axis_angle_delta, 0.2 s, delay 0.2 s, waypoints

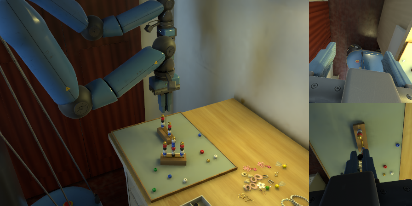R 492 -134 139, 0 1 -100, 100 5 0, 11. L 645 204 197, 0 0 -100, 0 -100 0, 94. Base. Camera 141 -957 695, 30 80 -51, 93 -37 -3

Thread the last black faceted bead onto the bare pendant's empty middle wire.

right position: 0.3 -0.5 0.0; rotation: -0.69 -0.67 -0.27 0.2; gripper: 0.9
left position: 0.0 0.0 0.0
base: 0.0 0.0 0.0
